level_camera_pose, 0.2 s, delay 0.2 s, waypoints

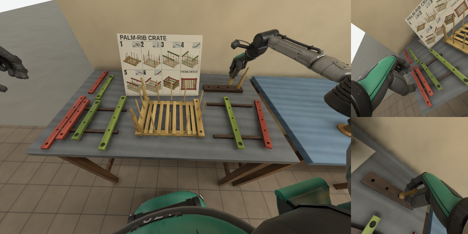R 336 359 592, 0 99 -12, 2 12 99, 8, tips 15 36 124, 24 58 125, 6 60 125, -10 41 57, -21 41 52. L -425 192 265, 0 100 1, -11 1 -99, 39, tips 15 -20 124, 21 -74 125, 4 -74 125, -12 -75 122, -27 -77 109. Base. Head -14 44. Camera 465, 2 78 62, 100 -3 0
R584590398500599488502512599008t500500500i500500500m500500500r500500500l500500500 L394548316500600501489501401039t500500500i500500500m500500500r500500500l500500500 B500500500 E500500

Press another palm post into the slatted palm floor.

R570586389503599488481513597000t501509497i499496499m500494497 L394548316500600501490501401040l500499500 B500501500 E501497
